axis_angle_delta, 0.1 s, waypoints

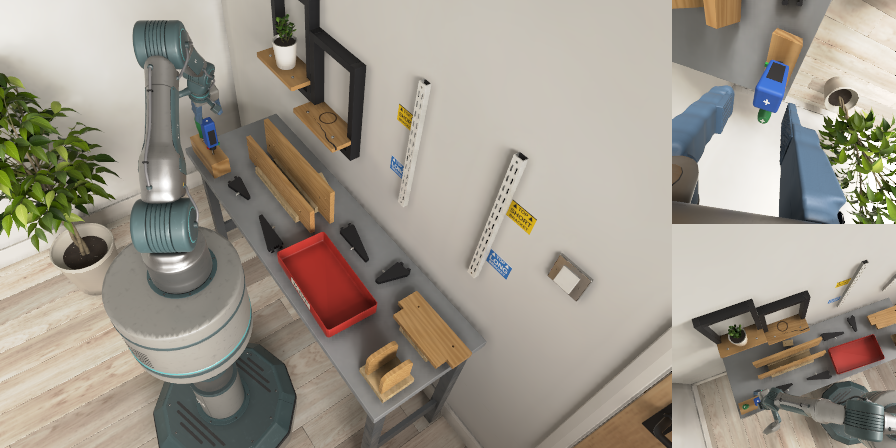R 510 475 261, 9 33 -94, -97 25 -1, 60. Base. Camera -306 -725 1373, 51 38 -77, 61 -79 2

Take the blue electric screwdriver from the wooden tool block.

position: 0.4 1.6 -0.1; rotation: 0.89 -0.43 -0.14 1.1; gripper: 6.1
base: 0.0 -0.1 0.0
